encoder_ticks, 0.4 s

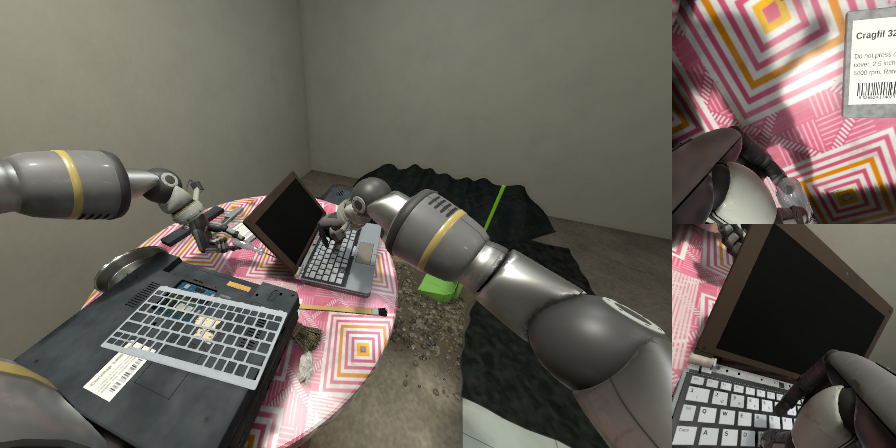R joints 113 -2 -76 69 67 -59 -2, 732 210 75, 0 0 -100, 36 93 0, 7, tips 13 25 105, 13 53 106, 6 37 62, -8 34 55, -18 33 50. L joints -6 101 22 88 132 -60 116, 651 431 73, 45 -78 -43, 42 -25 88, 7, tips 13 -25 104, 13 -51 105, 5 -38 52, -9 -36 47, -18 -35 43. Torso joints 73. Camera 368 35 461, 72 32 -61, 40 -91 0
3331,2026,1185,2828,2815,1377,2022,7,13,25,105,13,53,106,6,37,62,-8,34,55,-18,33,50,1984,3197,2304,3050,3548,1364,3369,7,13,-25,104,13,-51,105,5,-38,52,-9,-36,47,-18,-35,43,73

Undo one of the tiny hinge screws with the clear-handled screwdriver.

3331,2027,1185,2828,2815,1377,2022,7,13,26,104,13,53,106,6,37,62,-8,34,55,-18,33,50,1989,3193,2301,3056,3541,1364,3374,0,14,-48,95,18,-28,94,5,-38,52,-9,-35,47,-18,-34,44,73
